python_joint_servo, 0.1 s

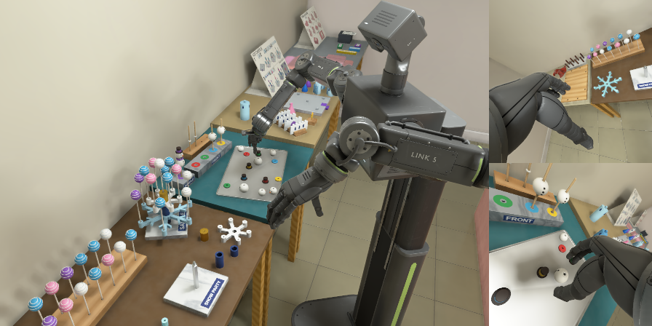R joints 63 85 -110 100 37 -63 133, 328 -566 109, 1 1 -100, 4 -100 -1, 52, tips 12 7 104, 20 71 105, 6 71 105, -9 33 56, -18 33 50. L joints 18 114 1 118 103 -64 29, 427 375 532, 0 0 -100, -100 0 0, 81, tips 13 10 103, 18 -89 104, 3 -90 105, -11 -90 102, -24 -88 86. Torso joints 893. Base. Camera 631 952 1058, -14 -82 -56, -99 17 0
right.servo_j([1.100, 1.487, -1.925, 1.737, 0.652, -1.099, 2.321])
right.gripper.move(0.052)
right.move_thumb(0.012, 0.007, 0.104)
right.move_index(0.020, 0.071, 0.105)
right.move_middle(0.006, 0.071, 0.105)
right.move_ring(-0.009, 0.033, 0.056)
right.move_little(-0.018, 0.033, 0.050)
left.servo_j([0.319, 1.984, 0.024, 2.054, 1.792, -1.112, 0.507])
left.gripper.move(0.081)
left.move_thumb(0.013, 0.010, 0.103)
left.move_index(0.018, -0.089, 0.104)
left.move_middle(0.003, -0.090, 0.105)
left.move_ring(-0.011, -0.090, 0.102)
left.move_little(-0.024, -0.088, 0.086)
torso.move(0.893)
base.move(0.000, 0.000, 0.000)

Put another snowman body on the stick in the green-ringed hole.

right.servo_j([0.994, 1.400, -1.967, 1.557, 0.711, -1.017, 2.468])
right.move_thumb(0.013, 0.007, 0.104)
right.move_ring(-0.009, 0.034, 0.055)
left.servo_j([0.316, 1.984, 0.025, 2.053, 1.792, -1.111, 0.507])
